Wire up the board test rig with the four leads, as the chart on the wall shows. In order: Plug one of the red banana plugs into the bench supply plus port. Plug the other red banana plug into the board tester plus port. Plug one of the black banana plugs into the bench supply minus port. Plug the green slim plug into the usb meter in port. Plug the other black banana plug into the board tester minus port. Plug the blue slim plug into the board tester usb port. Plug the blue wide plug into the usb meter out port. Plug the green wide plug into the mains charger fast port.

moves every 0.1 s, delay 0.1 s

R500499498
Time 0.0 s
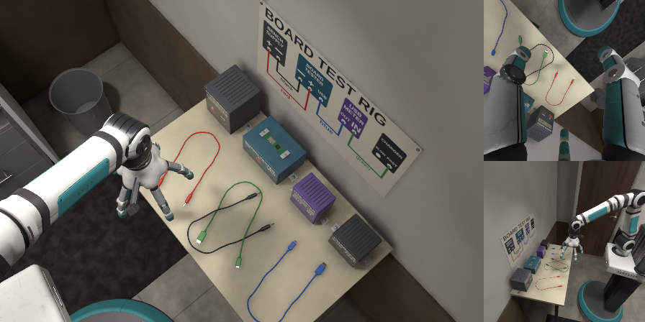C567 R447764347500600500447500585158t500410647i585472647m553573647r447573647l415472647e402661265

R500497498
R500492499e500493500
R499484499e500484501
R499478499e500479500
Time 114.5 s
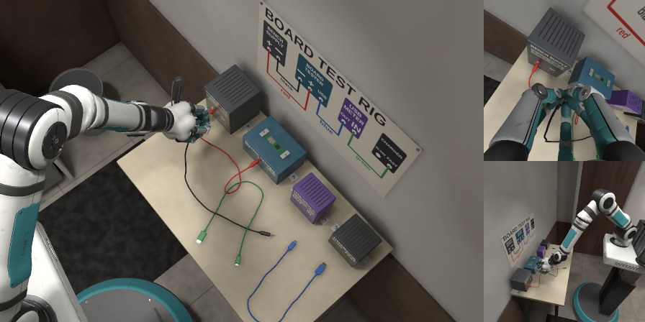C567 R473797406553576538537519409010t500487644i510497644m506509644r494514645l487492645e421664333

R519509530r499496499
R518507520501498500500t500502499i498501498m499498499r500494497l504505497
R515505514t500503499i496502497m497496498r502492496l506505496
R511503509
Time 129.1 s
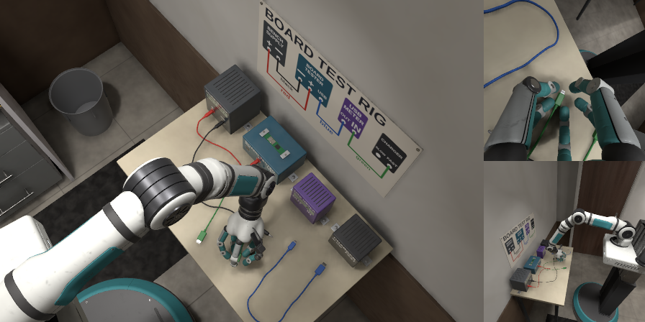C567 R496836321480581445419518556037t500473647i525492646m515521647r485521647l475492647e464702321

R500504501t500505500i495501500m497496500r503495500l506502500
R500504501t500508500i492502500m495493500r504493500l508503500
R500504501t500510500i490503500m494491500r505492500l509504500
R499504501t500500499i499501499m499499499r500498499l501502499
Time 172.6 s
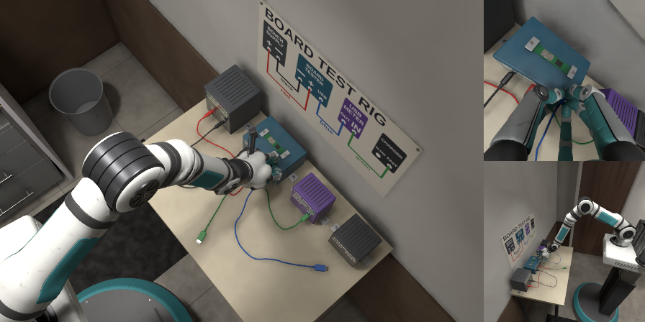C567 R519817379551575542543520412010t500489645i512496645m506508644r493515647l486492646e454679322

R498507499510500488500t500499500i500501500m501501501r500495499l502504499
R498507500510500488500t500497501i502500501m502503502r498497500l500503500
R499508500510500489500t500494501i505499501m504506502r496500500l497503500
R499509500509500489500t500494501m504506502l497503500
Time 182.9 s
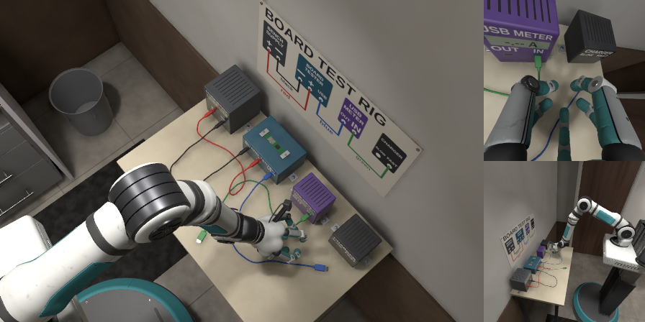C567 R533825326564576502479520404043t500471647i528491647m517524647r482524647l472491647e465681309

R518510481500509504500
R511507488499506503500
R506504493500504501500
R503502497
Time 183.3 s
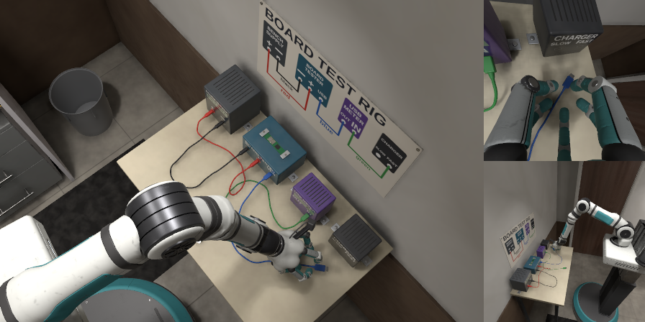C567 R542829317559581492463518409043t500471647i528491647m517524647r482524647l472491647e470685304

R501502499
R500501500499500500500
hold
hold
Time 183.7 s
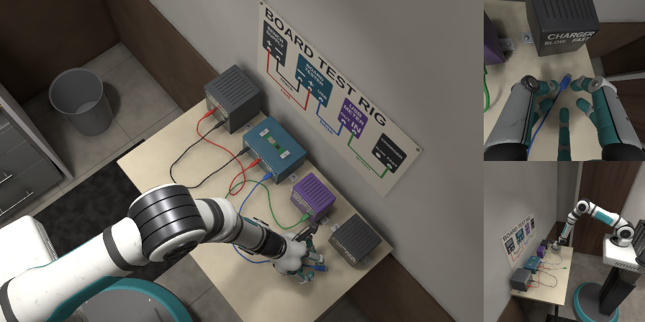C567 R542830315558581491462518410043t500471647i528491647m517524647r482524647l472491647e470686304

hold
R508502500500501500500
R516505499500502500500
R521508499500502500500
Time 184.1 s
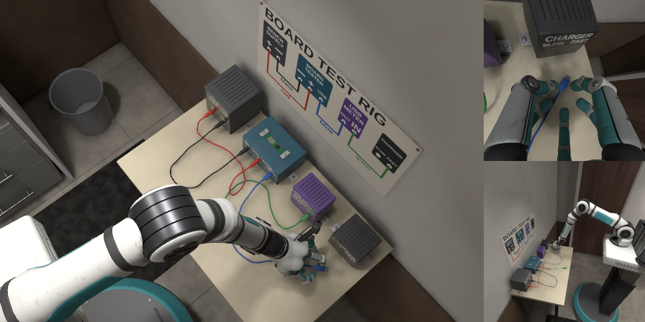C567 R546831315558581490460518410043t500471647i528491647m517524647r482524647l472491647e471688303

R521510499500502500500
R516511499
R509510499
R504507500
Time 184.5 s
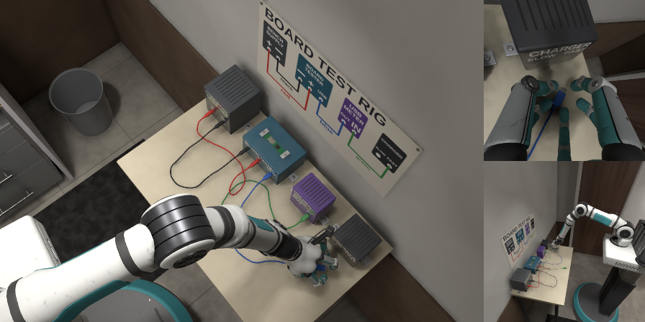C567 R553835314558581489458518411043t500471647i528491647m517524647r482524647l472491647e474694302

R501505501t500503500i498500500m499498500r502498500l502501500
R500503501t500506500i495501500m497495500r504495500l505502500
R499503501t500509500i492503500m495493500r505493500l508503500
R500503501t500510500i490503500m493491500r506491500l509503500
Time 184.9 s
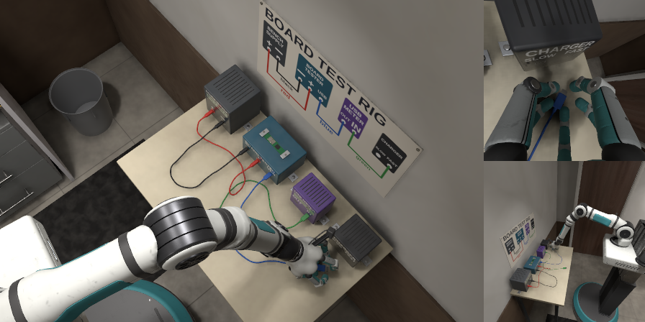C567 R553837314558581489459518411033t500476647i524492647m515520647r486521647l476492647e474696302

R500503501t500506500i489504500m493491500r499500500l498500500
Rt500506500i495502500m496495500r497501499
Rt500505499i494502499m497496499
Rt500503498i497501498m497497497r502493498l505504499
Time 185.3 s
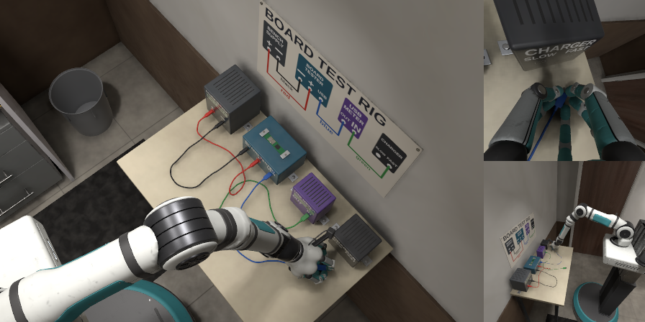C567 R553837314558581489459518411020t500485647i515495647m509512647r488520646l478490646e474696302

Rt500504497i493502495m495493495r506489496l510505497
Ri494502496
hold
Rl505506497
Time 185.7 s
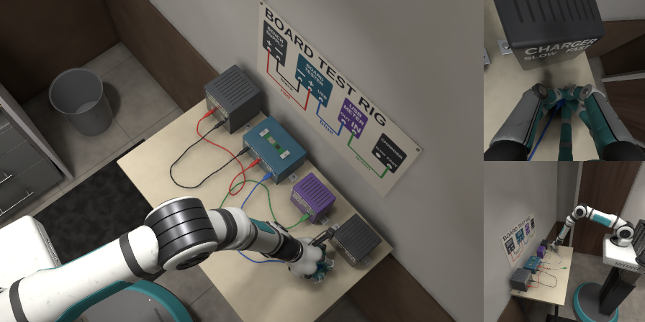C567 R553838314558581489459518411010t500488644i511496644m505508644r493516645l483490645e474696302

Rt500498501i501500501m501501501r498496500l500505500
R500499501
R500497501r498495499l500505499
R500495501t500503498i496502497m498497497r501491496l505506496
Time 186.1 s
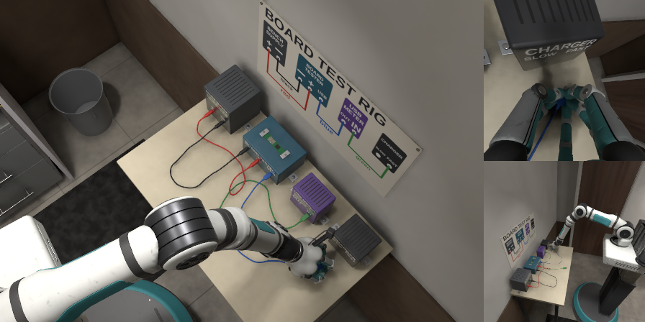C567 R553837314558581489459518411013t500486645i512496645m506509645r492517646l482490646e474696302

R500492501m498496497
R498487503500498500500l505506497
R496483505500494500500t500499501i501500501m502501501r498495499l501505500
R493480509500489500500t500498501
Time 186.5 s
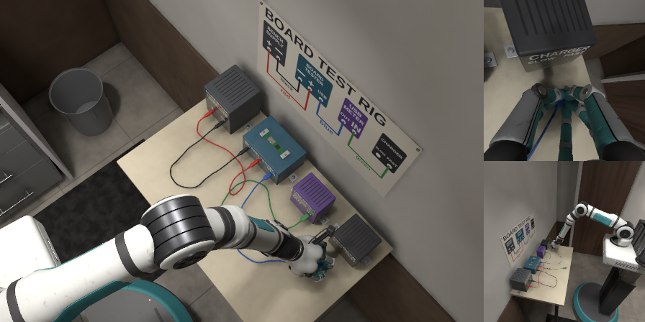C567 R552833315558581491461518410010t500488644i511496644m505508643r493517645l483490645e474693302

R490477514500485500500l501505499
R486476519500483500500t500502498i496501497m498497498r501492496l506506496
R483479524500483500500i496501497m498496498
R482483526500483499500t500502499r501492497
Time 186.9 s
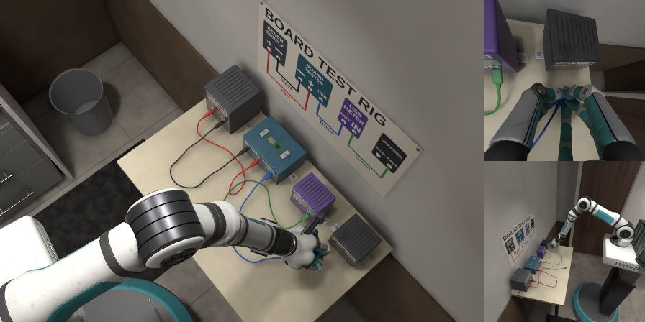C567 R547822323559581506485518403010t500488644i511496643m505508643r493516645l483489645e469680301

R481485527500483499500t500499501i501500501m501501501r498496499l501505499
R481484528500483500500m502501501
R482484529500483500500t500499501
R482484529500483499500t500502499i496502498m499497498r501492497l505506497
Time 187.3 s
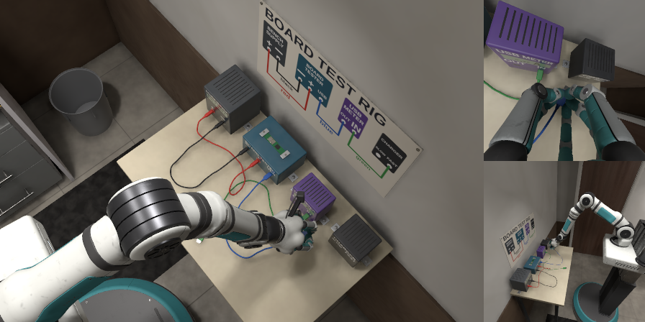C567 R538814335556580521510518402013t500487645i512496645m506509644r493517646l482490645e464673302

R481485529501482499500l505506497
R484485530501483500500m498497498
R489487533500483500500i497501498
R498492532500486499500t500499501i501500500m501501501r498496499l501505499
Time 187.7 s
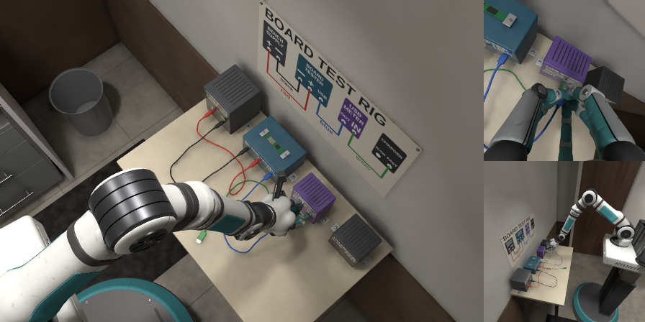C567 R531808348550579535535519408010t500488644i510496644m505508643r493516645l483490645e460668304

R508500526501492500500
R514504520
R513505514t500503498i496501498m499497498r501492497l505506497
R509503509
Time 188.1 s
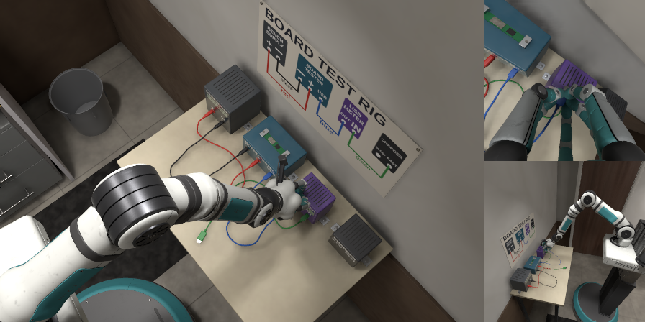C567 R535808356547579539542519411013t500487645i512496644m506509644r493517646l482490645e461671305

Rt500502499
R500500502t500498501i501500500m501500501r498495499l501505499
Rm501501501
hold
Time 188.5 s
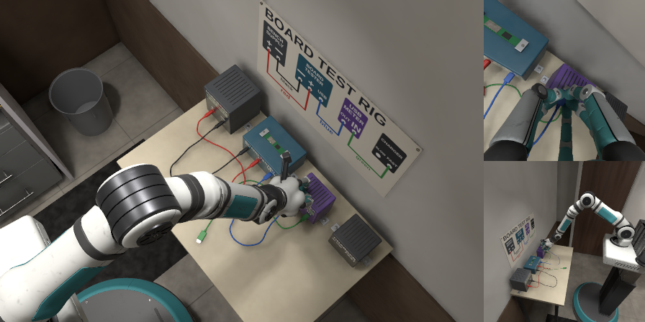C567 R537808358547579539542519411012t500487645i512496644m506509644r493517646l482490645e462672306

Rt500503499i496502498m498497498r501492497l505506497
R499503501501500498500
R499507501503500496500
R498510500506500493500t500499500i499500500m501500500r498495498l502505499
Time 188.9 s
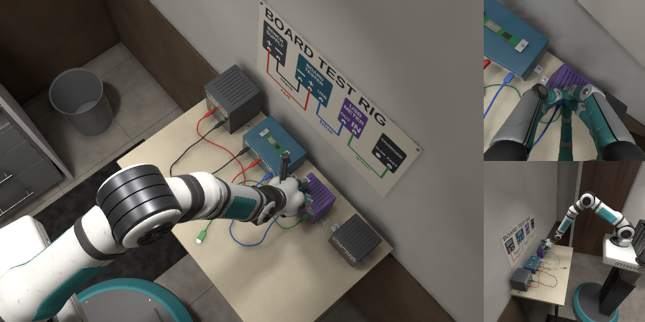C567 R537809358549577540542520411010t500488644i511496644m505508643r494516645l483490645e462673306

R498509499508500490500t500498501i501500501m502501501r498495499l501505500
R498508499509500488500t500495502i505499502m505505503r497497501l503505501
R498508500509500488500i504499502l503506501
R498508500510500488500t500493501i506498501m505506502r495499501l499505501
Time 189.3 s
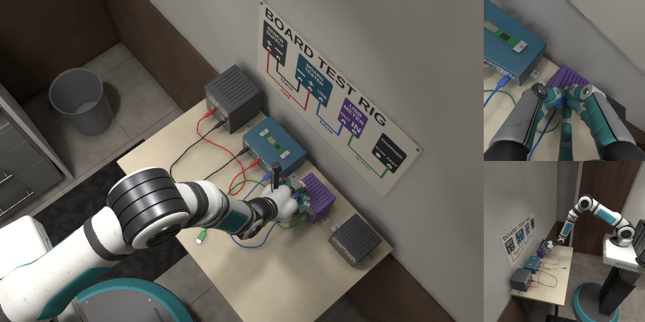C567 R536812357561562550546524415016t500485646i514496646m509512646r493517647l483490647e465679307

R499509500510500488500t500493501i505498501r494498501l498506500
R500511500509500489500
R499511500507500491500t500499500i505498501r493497500l498507499
R499509500505500494500t500501500i503499501r493496499l498507499
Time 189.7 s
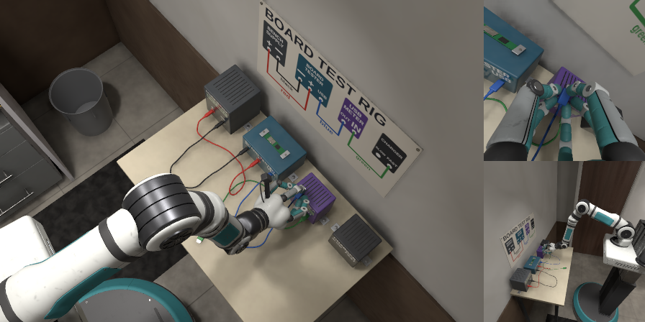C567 R536814357569546557550527418025t500478647i519494646m512515646r489518648l482492647e468687308

R500505501503500497500t500502500i501500500r499499499l499501500
R500504501i499501500r502501500l500498500
Rm499502500l500497500
Rt500502499m498502500
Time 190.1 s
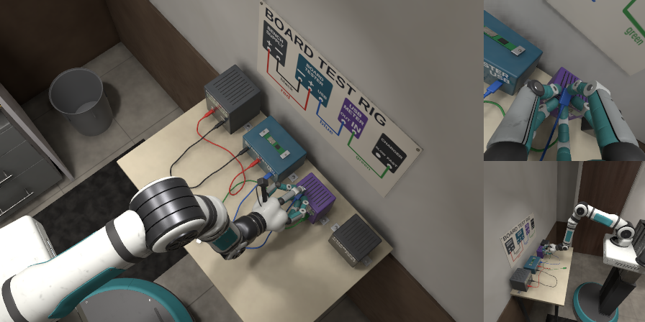C567 R536815357571540559551529419025t500479647i520494647m513515646r487516647l481496647e470691308

Rt500503499i499500500
Rt500505499i497501500m497499500r502498500l503500500
Rt500506500i495501500m496497500r504496500l504501500
Rt500506499l504501500
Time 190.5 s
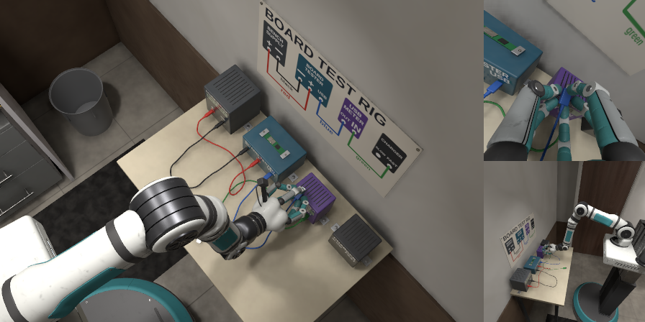C567 R536815357571540559551529419022t500480648i518494647m512515647r489515647l483494647e470691308

Rt500507499i495502500m496496500r504495500l505502500
Rt500504498i498501499m498499499r501498499l501500500
Rt500509496i491503495m493493495r505492495l508502496
Rt500515491i484505489m489487489r510486489l515505490
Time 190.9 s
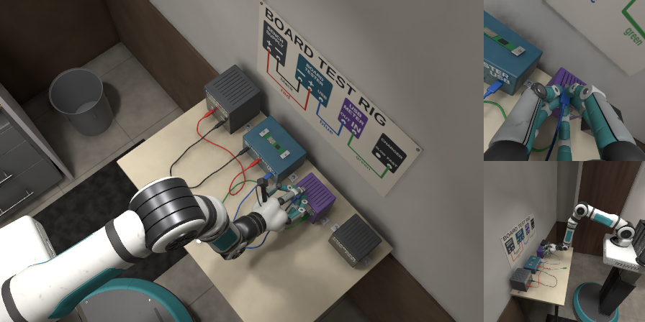C567 R536814357571540559551529419015t500482648i514495646m510512646r492510646l487496646e470691308

Rt500519489i480507486m486483486r513483486l519506486
Rr511486488l516506488
Rm488485488r510487490l514506490
Rt500516491
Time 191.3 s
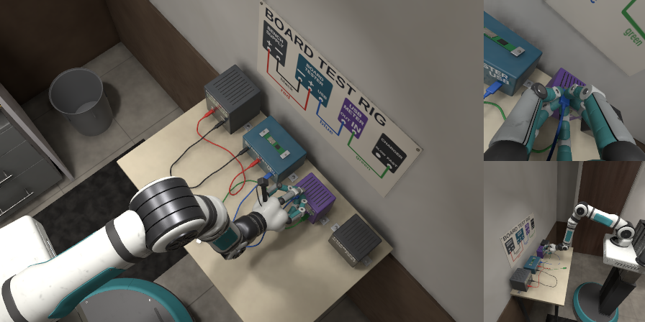C567 R536814357571539559551529419010t500484647i512496645m509510645r494508644l490496644e470691308

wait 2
R500504501
R499503500
R496500498
R492499494t500516490m489484487r509488490l513505491
R487499491t500514492i484505489m491485489r507490492l511504493
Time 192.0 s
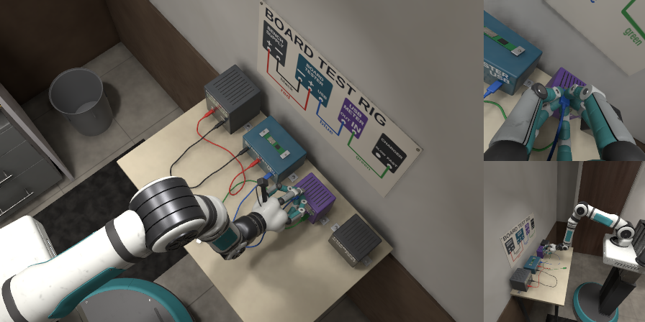C567 R535814356571540558551528419010t500485646i512496645m509511645r494508644l490496644e469690308

R484506490500500499500t500511494i487504492m493488492r505493495l507503496
R485518490501500498500
R488529493502500498500
R494536498502500497500
